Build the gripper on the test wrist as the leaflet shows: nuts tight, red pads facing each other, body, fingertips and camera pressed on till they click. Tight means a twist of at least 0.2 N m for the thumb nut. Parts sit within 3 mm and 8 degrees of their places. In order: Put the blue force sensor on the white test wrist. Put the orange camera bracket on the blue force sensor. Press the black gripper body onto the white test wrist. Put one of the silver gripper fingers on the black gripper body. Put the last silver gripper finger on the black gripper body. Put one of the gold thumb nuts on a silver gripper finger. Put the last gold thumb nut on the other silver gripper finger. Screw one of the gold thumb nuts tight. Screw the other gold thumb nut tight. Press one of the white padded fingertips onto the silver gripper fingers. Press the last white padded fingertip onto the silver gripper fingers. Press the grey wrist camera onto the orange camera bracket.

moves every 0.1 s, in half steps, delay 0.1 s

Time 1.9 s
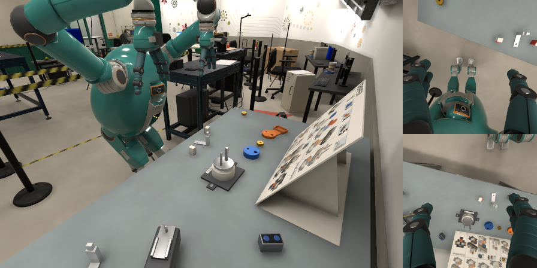C530 R462539392500600500533500595126t500425646i512574647m488574647e390502393 L505547467500600500467500406126t500575645i512426647m488426647e509503540

hold
B501499500
B503495499
B506490497
B510484495
B513480494
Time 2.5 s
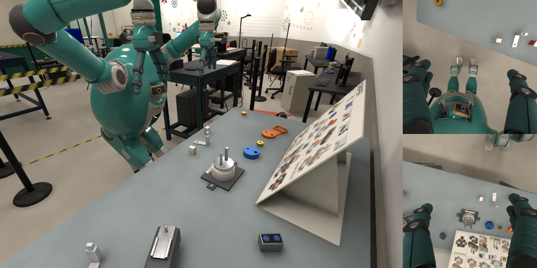C530 R462539389500600500533500594126t500425646i512574647m488574647e390502388 L506547464500600500467500406126t500575645i512426647m488426647e511503534

B515476494
B517472493
B519469491
B520466490
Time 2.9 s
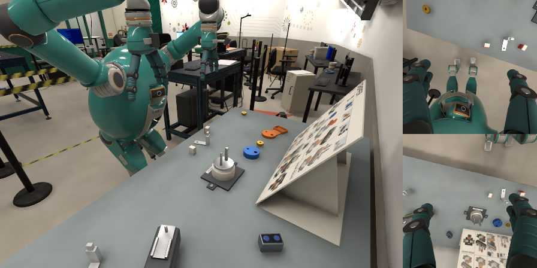C530 R462539375500600500535500594126t500425646i512574647m488574647e391502375 L507547449500600500465500406126t500575645i512426647m488426647e514503519

B522464490
B523463490
B523463490
B522464490
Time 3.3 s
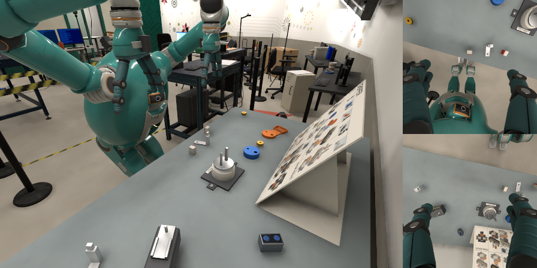C530 R462539355500600500538500593126t500425646i512574647m488574647e390502357 L509547427500600500462500408126t500575645i512426647m488426647e518503497

B521465490
B520466491
B519468492
B518472492
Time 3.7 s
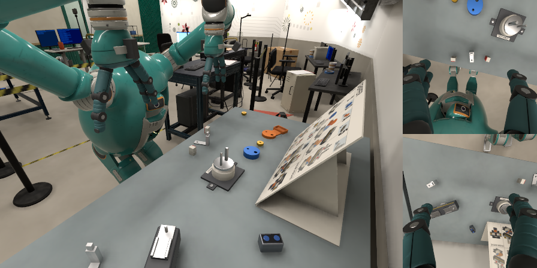C530 R460539334500600500541500591126t500425646i512574647m488574647e389502341 L510547405500600500459500409126t500575645i512426647m488426647e520503477

B516476493
B513480494
B510484496
B507488497
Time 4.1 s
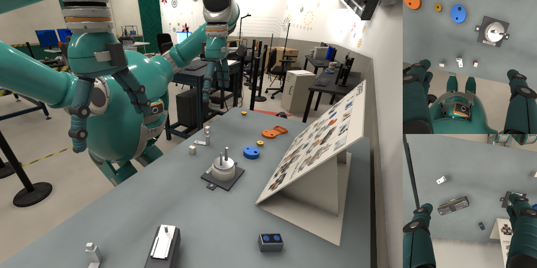C530 R460539323500600500542500591126t500425646i512574647m488574647e388502331 L511547393500600500457500410126t500575645i512426647m488426647e522503464

B503494498
hold
hold
hold
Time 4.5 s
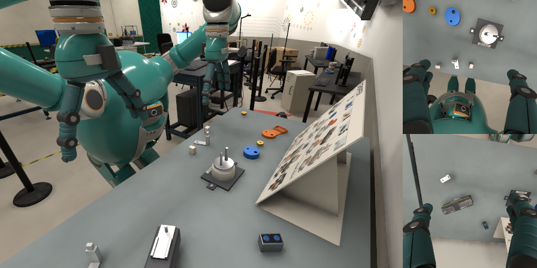C530 R459539321500600500543500590126t500425646i512574647m488574647e388502329 L510547390500600500457500410126t500575645i512426647m488426647e522503462

hold
hold
hold
hold
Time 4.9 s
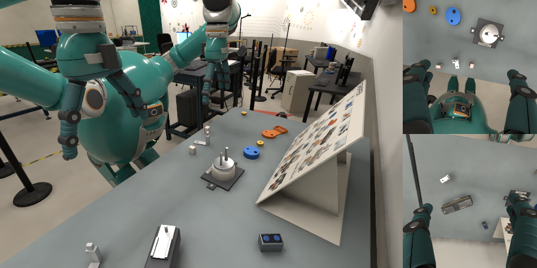C530 R459539321500600500543500590126t500425646i512574647m488574647e388502329 L510547390500600500457500410126t500575645i512426647m488426647e522503462

L514518502500494500500t500497500i500503500m500503500
L530538504500488500500t500488500i500512500m500512500
L550562507500476500500t500488500i500512500m500512500
L564578508500462500500t500490500i500511500m500511500
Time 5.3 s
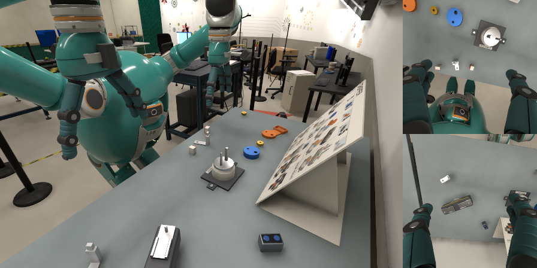C530 R459539321500600500543500590126t500425646i512574647m488574647e388502329 L516555391500600500466500406112t500565646i512436647m488436647e526507464

L572590508500452500500t500493500i500511500m500511500
L576592509500448500500t500494500i500511500m500511500
L576594509498448500500t500495500i500511500m500511500
L572592508499450498500t500494500i500504500m500504500
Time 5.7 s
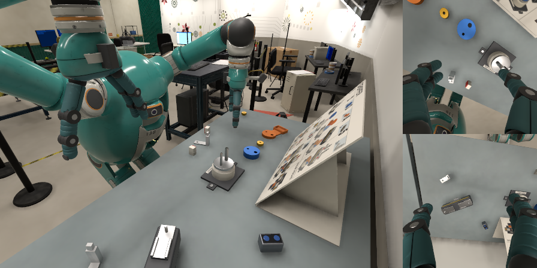C530 R459539321500600500543500590126t500425646i512574647m488574647e388502329 L530572393499600500498500400093t500558646i512448647m488448647e532516467

L563586506500458498500t500493500i500504500m500504500e516538504
L550578505500470500500t500492500i500504500m500504500e512534501
L530562504500484500500t500499500
L512546503t500485499i500515499m500515499
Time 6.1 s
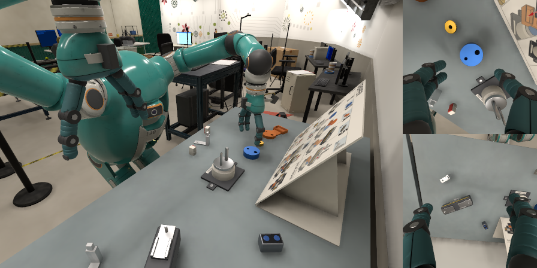C530 R459539321500600500543500590126t500425646i512574647m488574647e388502329 L543591394499600500526501403080t500550646i512453647m488453647e535524468

L500522498t500498500i500501500m500501500
L498506500i500499500m500499500
L500500500t500503500i500494500m500494500
hold
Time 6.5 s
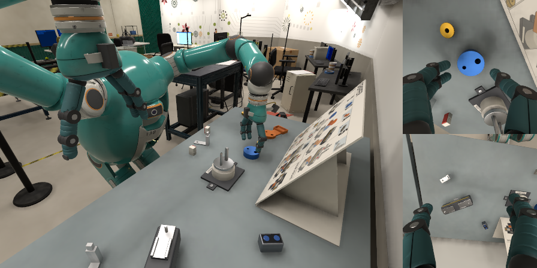C530 R459539321500600500543500590126t500425646i512574647m488574647e388502329 L543595394500600500527500404072t500546646i512457647m488457647e536526467

L500502500
L502510499
L503522497
L503532497
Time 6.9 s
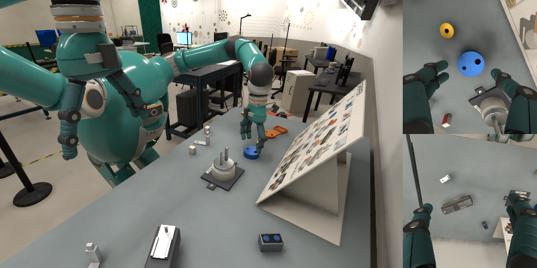C530 R459539321500600500543500590126t500425646i512574647m488574647e388502329 L544596394500600500527500404074t500546646i512455647m488455647e536527467

L500536498498498500500t500497500i500504500m500504500
L500532500t500496500i500505500m500505500
L500522500t500496500i500505500m500505500
L498512500t500496500i500505500m500505500
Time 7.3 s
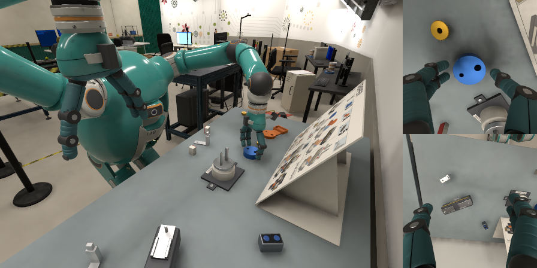C530 R459539321500600500543500590126t500425646i512574647m488574647e388502329 L544603394500600500527500404068t500543646i512459647m488459647e537530467

L498504500t500495500i500505500m500505500
Lt500495500i500505500m500505500
Lt500495500i500505500m500505500
Lt500495500i500505500m500505500
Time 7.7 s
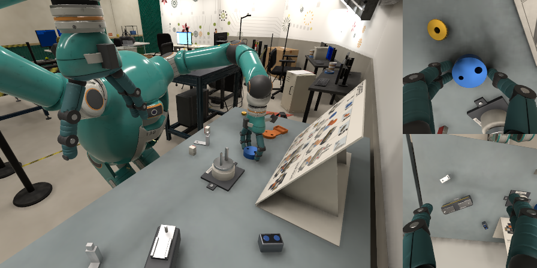C530 R459539321500600500543500590126t500425646i512574647m488574647e388502329 L544604394500600500527500404054t500536646i512465647m488466647e537531467

Lt500495500i500505500m500505500
Lt500496499i500503500m500503500
Lt500487497i500510498m500510498
Lt500478493i500517496m500516496
Lt500475492i500519495m500519495
L500496500t500475492i500520495m500520495
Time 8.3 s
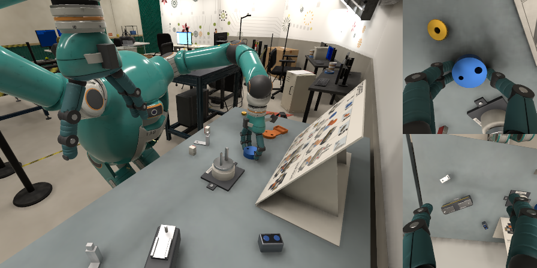C530 R459539321500600500543500590126t500425646i512574647m488574647e388502329 L544604394500600500527500404050t500534645i512467646m488467646e537531467

L500478500t500476493
L499452498
L493424494500490500500
L485408486502474500500
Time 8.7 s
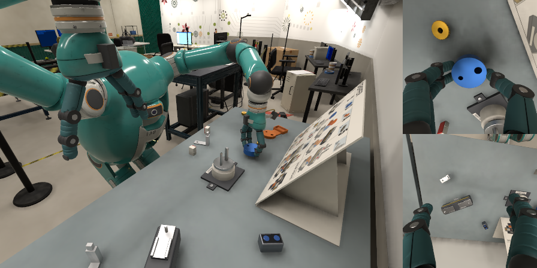C530 R459539321500600500543500590126t500425646i512574647m488574647e388502329 L543595393500600500530499405050t500533645i512467646m488467646e535526467

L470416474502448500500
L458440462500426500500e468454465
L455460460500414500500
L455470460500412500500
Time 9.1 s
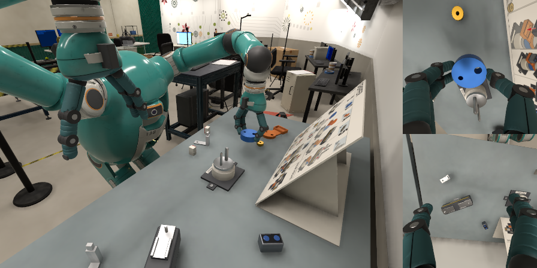C530 R459539321500600500543500590126t500425646i512574647m488574647e388502329 L537582387500600500566500425050t500533645i512467646m488467646e529517460

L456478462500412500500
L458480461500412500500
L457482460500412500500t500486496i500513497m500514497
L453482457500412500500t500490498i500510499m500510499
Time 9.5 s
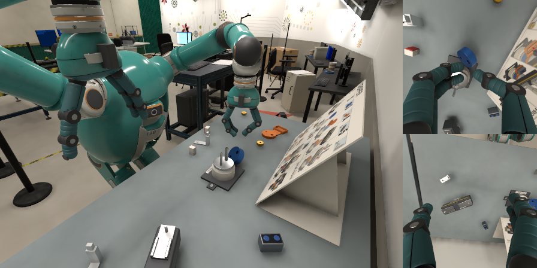C530 R459539321500600500543500590126t500425646i512574647m488574647e388502329 L527576378500600500598500481008t500511639i512485642m488485642e522512451

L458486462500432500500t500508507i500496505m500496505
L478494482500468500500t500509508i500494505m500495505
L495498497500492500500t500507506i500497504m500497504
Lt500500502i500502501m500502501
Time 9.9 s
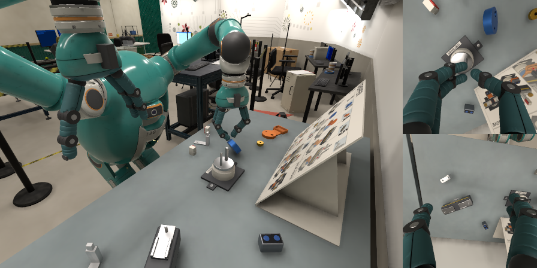C530 R459539321500600500543500590126t500425646i512574647m488574647e388502329 L520574372500600501598500520011t500514644i512486646m488486646e517511446

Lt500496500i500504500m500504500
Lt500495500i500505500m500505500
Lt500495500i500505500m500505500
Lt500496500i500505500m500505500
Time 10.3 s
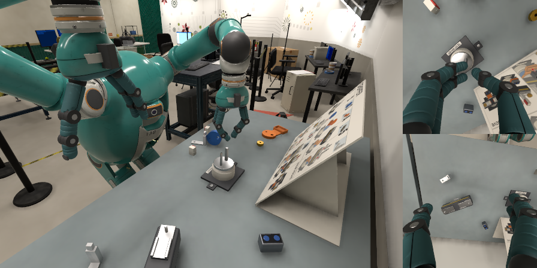C530 R459539321500600500543500590126t500425646i512574647m488574647e388502329 L520574372500600501598500520001t500509645i512491647m488491647e517511446

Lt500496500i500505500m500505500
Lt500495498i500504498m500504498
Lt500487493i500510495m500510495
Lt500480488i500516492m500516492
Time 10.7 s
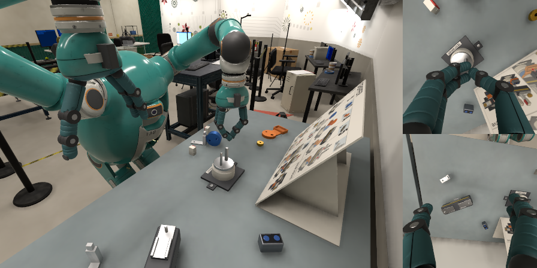C530 R459539321500600500543500590126t500425646i512574647m488574647e388502329 L520574372500600501598500520000t500504644i512496645m488496645e517511446

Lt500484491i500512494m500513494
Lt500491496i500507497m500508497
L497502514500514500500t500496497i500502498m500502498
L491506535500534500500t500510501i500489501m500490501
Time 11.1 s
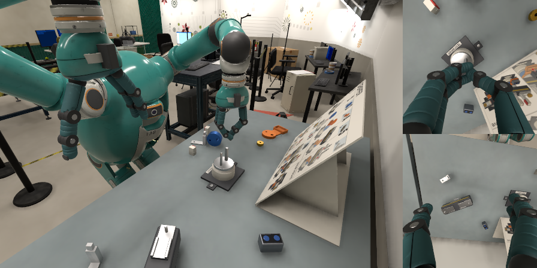C530 R459539321500600500543500590126t500425646i512574647m488574647e388502329 L520574374500600501599500516000t500503643i512497645m488497645e518511447

L488508548500556500500t500523502i500478502m500478502
L486508556500574500500t500525502i500477502m500477502
L486508554500584500500
L487508550502584500500i500493500
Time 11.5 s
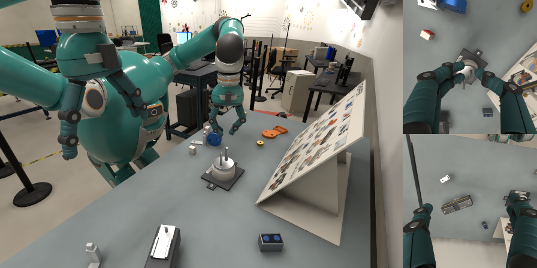C530 R459539321500600500543500590126t500425646i512574647m488574647e388502329 L517576385501600500594499466034t500526645i512475647m488475647e525510458

L488508548502584500500t500502500i500498500
L488506547500586502500
L488506547501586502500e522508543
L490508547502586500500e517506537
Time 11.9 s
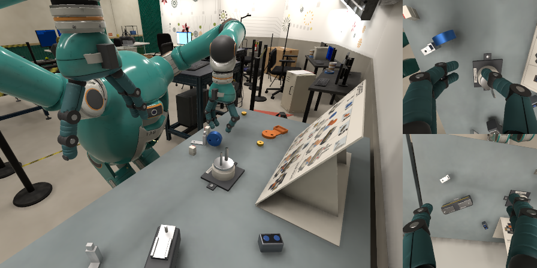C530 R459539321500600500543500590126t500425646i512574647m488574647e388502329 L514577395500600500555500416039t500529645i512473647m488472647e530512468

L488510548500586500500
L487512552502584500500
L486514556502582500500
L487520559502580500500
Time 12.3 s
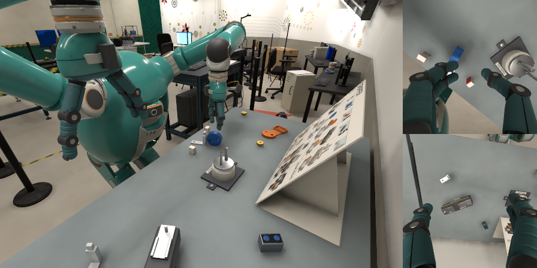C530 R459539321500600500543500590126t500425646i512574647m488574647e388502329 L512580406500600500494500400039t500528645i512473647m488472647e534515477

L489528545500556500500
L495534521500526502500
L499528506
hold
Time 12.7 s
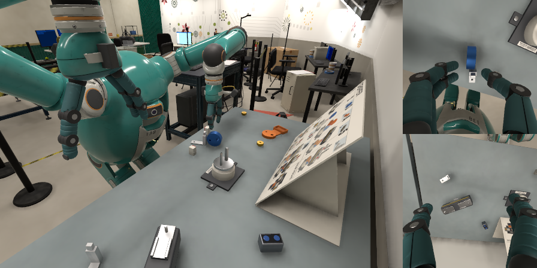C530 R459539321500600500543500590126t500425646i512574647m488574647e388502329 L510586413500600500468500405039t500528645i512473647m488472647e537520481

L500502500500500500500
hold
hold
L501508496
